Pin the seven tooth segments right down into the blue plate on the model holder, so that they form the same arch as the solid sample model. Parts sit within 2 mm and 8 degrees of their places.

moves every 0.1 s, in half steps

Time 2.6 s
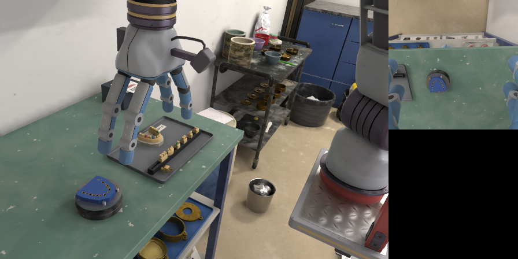C531 R488563354500600500448500414126t518426647i518574647m482574647r482426647e572484392

Rt500498499i500501499m500499500r500501500
Rt500485492i500514493m500496500r500504500
Rt500477486i500519490m500482505r500518505
Rt500479486i500519490m500480505r500520505
Ri500517488m500480504r500520504
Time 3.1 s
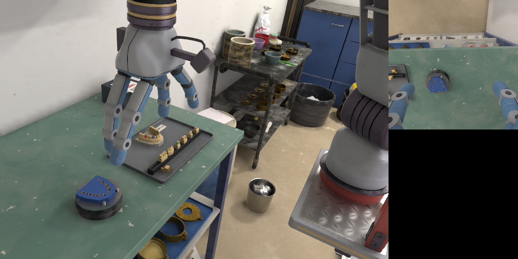C531 R488563354500600500448500414126t518404633i518592637m482557651r482443651e572484392

Ri500513489m500479502r500521502
Ri500509492m500479501r500521501
Rm500482500r500518500
Rm500487499r500513499
Rm500491498r500509498
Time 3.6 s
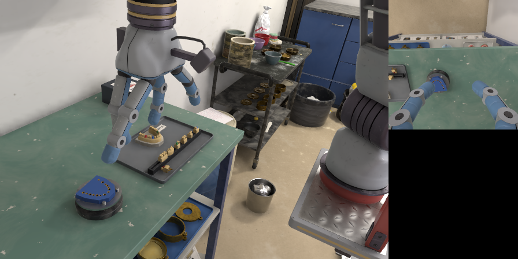C531 R488563354500600500448500414126t518402631i518603628m482532652r482468652e572484392

Rm500493498r500507498
Rm500494497r500506497
Rm500495497r500505497
Rm500495497r500505497
R498504504500504500500
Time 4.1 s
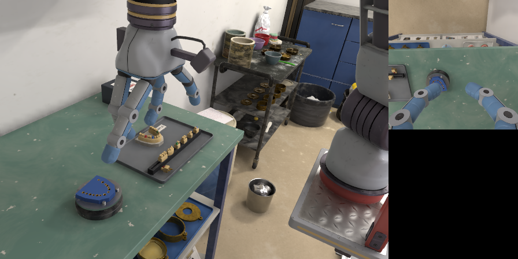C531 R488563354500600500448500415126t518402631i518603628m482523647r482477647e572484392

R495510510500512500500m500498499r500502499
R488522523500526498500
R481534534500540498500
R475548548500554498500
R474556560502566498500
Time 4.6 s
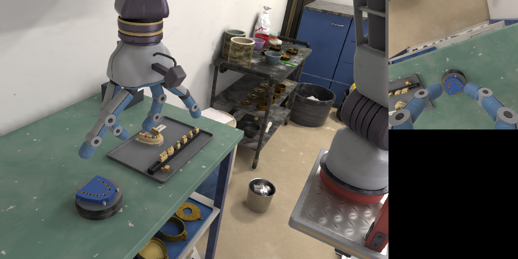C531 R483572363502600500421501439126t518402631i518603628m482522647r482478647e569485394

R473560568502572498500
R477558570502574498500
R481556572502576498500
R485552573502576498500
R489550571502574498500
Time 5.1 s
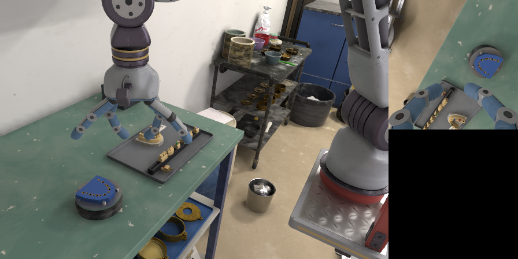C531 R478587382504600500400504506126t518402631i518603628m482522647r482478647e561488400

R493550572502574498500
R497548574504574498500
R499546574504574496500
R505546573504574496500
R509546571504574498500
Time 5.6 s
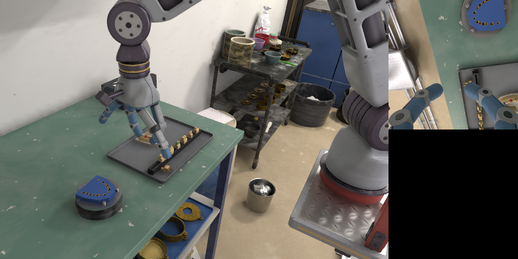C531 R478600402507600499428506569126t518402631i518603628m482522647r482478647e556491407

R511548571504574498500
R515552572504574496500
R519558570504574496500
R521564568504574496500
R524566563504570496500
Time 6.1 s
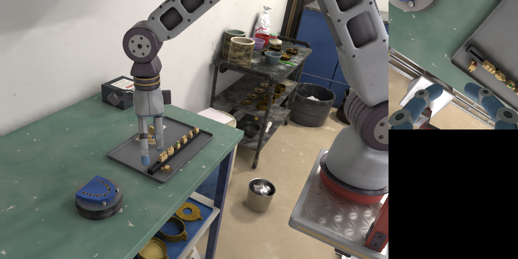C531 R483616422509600497490504599126t518402631i518603628m482522647r482478647e551494416

R525566555506562497500
R522560544504550496500
R517554536504540498500
R514538525504530498500
R509526515502518500500
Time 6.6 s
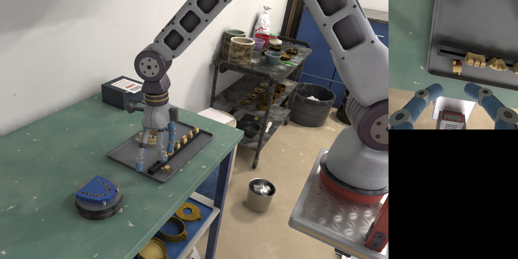C531 R488630431510599497530500595126t518402631i518603628m482522647r482478647e546499422

R505514507500508500500
hold
R500500500
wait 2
R500506502
R498516504
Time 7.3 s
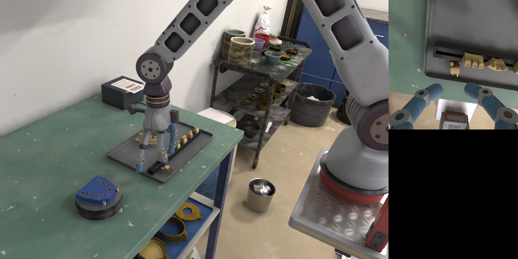C531 R489632432510599496532500595126t518402631i518603628m482522647r482478647e545500423

R498524504500502500500
R498528504
R500530502
R500532502
R500526500
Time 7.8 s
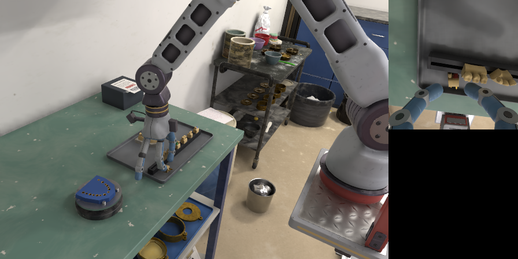C531 R488639433510599496533500594126t518402631i518603628m482522647r482478647e540504424

R500520500
R500510500
hold
hold
R500500500t500515511m500490500r500510500
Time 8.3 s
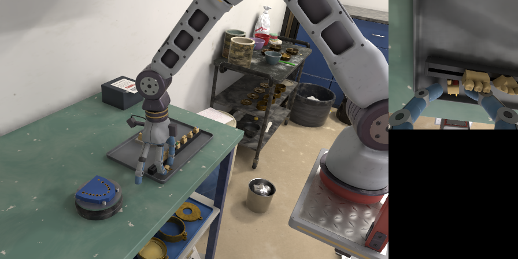C531 R488642433510599496533500594126t518402631i518603628m482522647r482478647e539505425

Rt500504504
Rt500498498
Rt500490493
Rm500494499r500506499
Rt500498498m500492497r500508497
Rt500499499m500489496r500511496
Rt500499499m500487495r500513495
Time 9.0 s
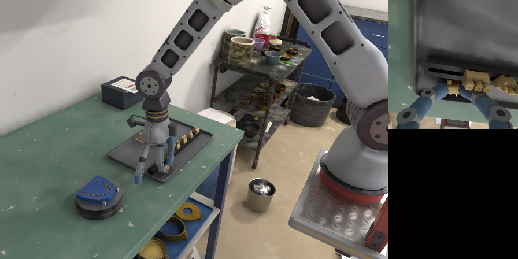C531 R488642433510599496533500594126t518400630i518603628m482513647r482487647e539505425

Rt500500499m500486494r500514494
Rt500499499m500484493r500516493
hold
hold
R500490500
R500478500
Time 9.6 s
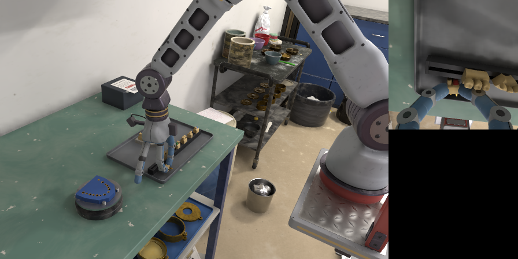C531 R488641433510599496533500594126t518399630i518603628m482513647r482487647e539505425

R500464500
R498456500
R494450495496496500500
R491454491492488501500
R482464482485478505500
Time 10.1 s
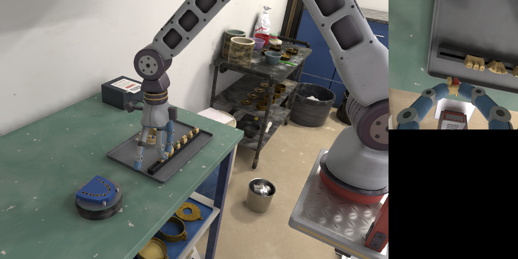C531 R487629431509599493527505596126t518399629i518603628m482513647r482487647e545499424

R472476473477468508500
R465488464467460511500
R460496460458454516500
R458498458454452522500
R460498460451452527500
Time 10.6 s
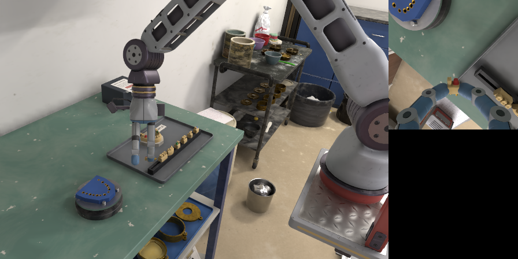C531 R476626420504592462484539591126t518399629i518603628m482513647r482487647e542503427

R461498462451456533500
R463498464450460537500
R465498466452464540500
R465498466452466544500
R465498466451470547500
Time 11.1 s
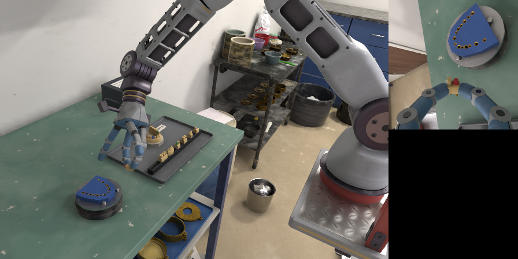C531 R466624409495566425437556554126t518399629i518603628m482513647r482487647e533514435

R467500467453474550500
R469500467457476554500
R467502467458480556500
R467502465460484558500
R467504465464488559500
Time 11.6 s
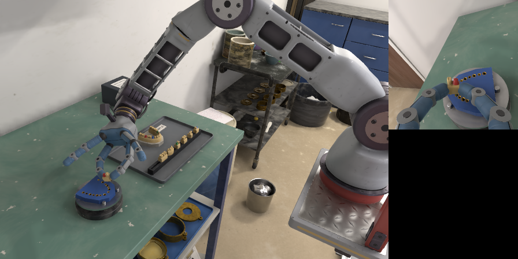C531 R457623399488528405406528521126t518399629i518603628m482513647r482487647e523531440

R473504469473492554500
R478504476480496544500
R486502483487498531500
R489502489492498517500
R495500493495500508500
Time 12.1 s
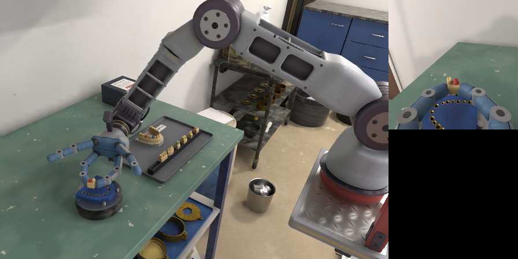C531 R452623394485510402401501515126t518399629i518603628m482513647r482487647e518542439

hold
hold
hold
R500502500
R500506500502500500500
R500510500
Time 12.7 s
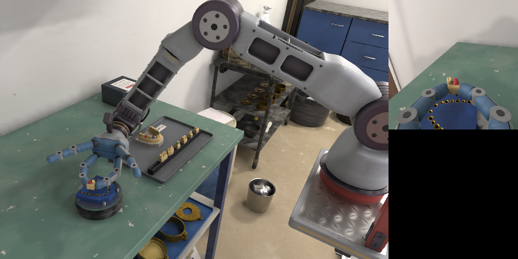C531 R452624394485510402401500515126t518399629i518603628m482513647r482487647e517543439

R498510498502502500500
R498510498
R500508500502500500500
R500510502
R500510500
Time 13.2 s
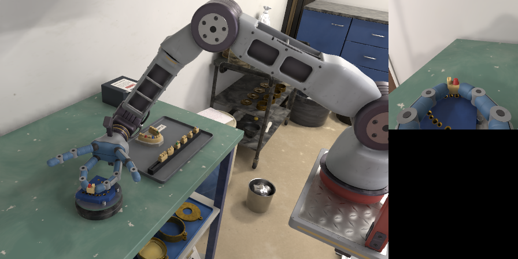C531 R452626394484512402401500516126t518399629i518603628m482513647r482487647e517544439

R500510500
R500510500
R500508500
hold
hold
Rt500518513m500508500r500492500
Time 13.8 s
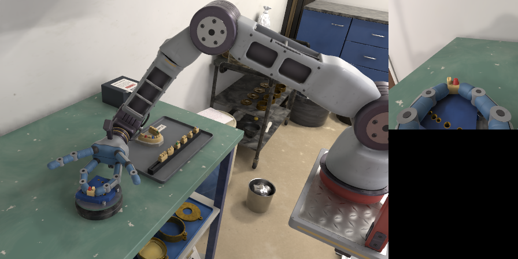C531 R452628394484512402401500516126t518399629i518603628m482513647r482487647e516546439

Rt500506505m500510500r500490500
Rt500498498m500509499r500491499
Rm500508500r500492500
Rt500493495m500502500r500498500
Rt500499499m500499500r500501500
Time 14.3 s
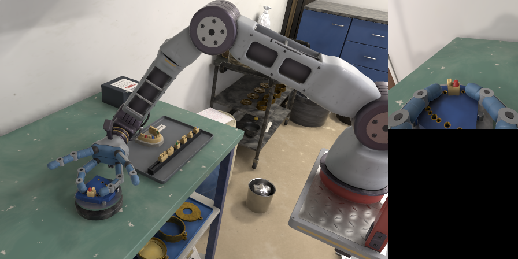C531 R452628394484512402401500516126t518400630i518603628m482523647r482477647e516546439

hold
Rt500500499
Rt500499499
Rt500501500
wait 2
R500494500
R500486500
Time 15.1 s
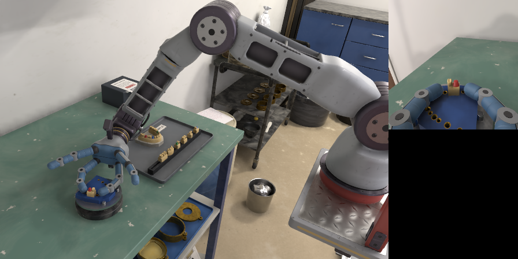C531 R452628394484512402401500516126t518402631i518603628m482521647r482479647e516546439

R500480500
R502476502
R507478509502500498500
R514484521507500495500
R528490539515502491500
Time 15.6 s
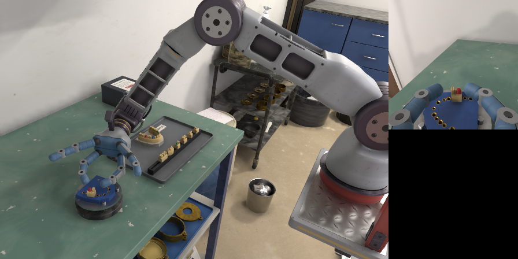C531 R453623396484514402401502516126t518402631i518603628m482521647r482479647e519540440

R541494558523502490500
R555496576532502485500
R564496589540502482500
R569494595548504481500
R571496595552506479500
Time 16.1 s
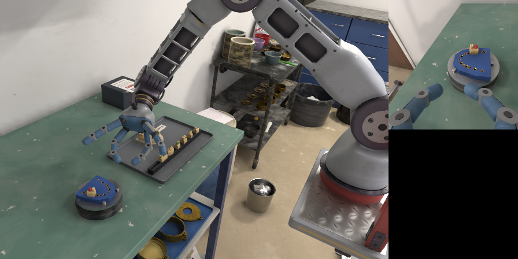C531 R467622415485541410402509520126t518402631i518603628m482521647r482479647e532521447

R571496593556506479500
R569500593560506480500
R569500593562508480500
R569502595560510482500
R569504595558512484500
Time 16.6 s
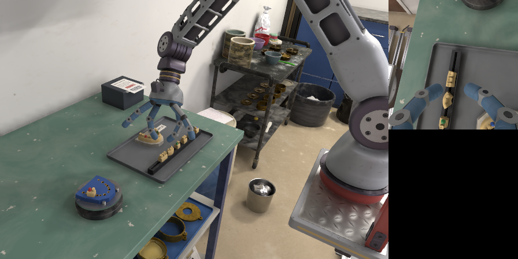C531 R488624444491586450407512536126t518402631i518603628m482521647r482479647e550501445

R569510593556512485500
R567516593552512487500
R564522591545510488500
R555526578537510492500
R544526563529508495500
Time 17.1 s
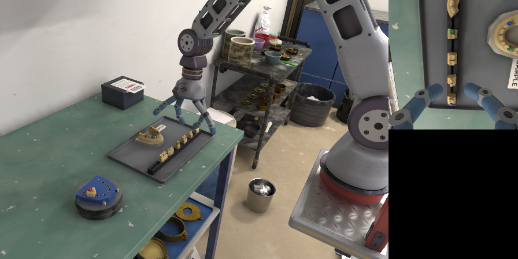C531 R506629469498600490413503549126t518402631i518603628m482521647r482479647e559494444

R530520543518506496500
R518514524510504497500
R509508511
R502504504502500498500
R500502500
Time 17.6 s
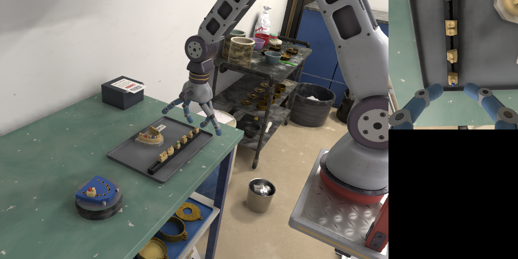C531 R511632476500600500415500552126t518402631i518603628m482521647r482479647e560495445

hold
R500502500
R500514500
R500526500
R500530500500502500500
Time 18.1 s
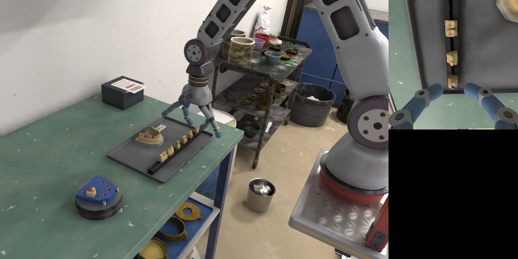C531 R511635476500600500414500552126t518402631i518603628m482521647r482479647e558496446

R502526500
R502516500
R500506500
hold
hold
R500498500500500502500
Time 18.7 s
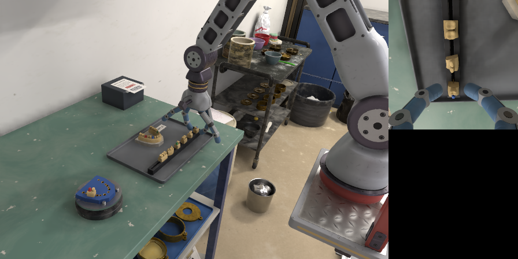C531 R511639476500600500415500552126t518402631i518603628m482521647r482479647e556498448

hold
R500498500
hold
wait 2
Rt500502502m500490500r500510500
Rt500499500
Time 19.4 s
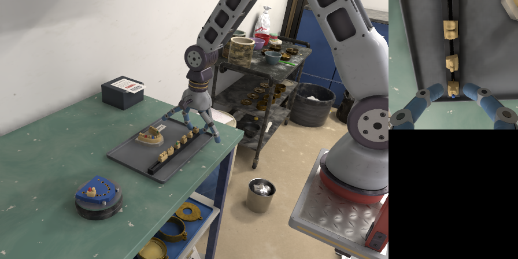C531 R511638476499600500415500553126t518402631i518603628m482520647r482480647e556498447

Rt500499500
Rt500499499
Rt500499499m500495499r500505499
Rt500499499m500493499r500508499
Rt500501500m500491498r500510498
Rt500501500m500489497r500511496
Rm500487496r500513495
Rm500486494r500513494
hold
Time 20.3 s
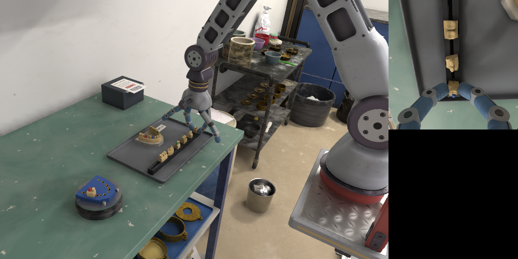C531 R511638476499600500415500552126t518402631i518603628m482513648r482487648e556498447

hold
R500492500
R500480500
R500466500
R498458498
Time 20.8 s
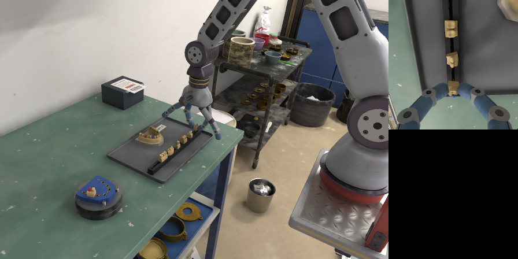C531 R511634476499600500415500552126t518402631i518603628m482512647r482487647e559496446

R493454489500502500500
R484458476500506500500
R470472457500514500500
R456486437500520500500
R444494418498524500500
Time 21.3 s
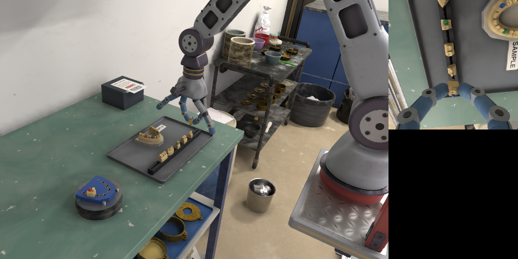C531 R505625467499600500420499560126t518402631i518603628m482512647r482487647e561492438

R433498407498528500500
R429500401500532500500
R429500399500532500500
R429500399500532500500
R429502401498532502500
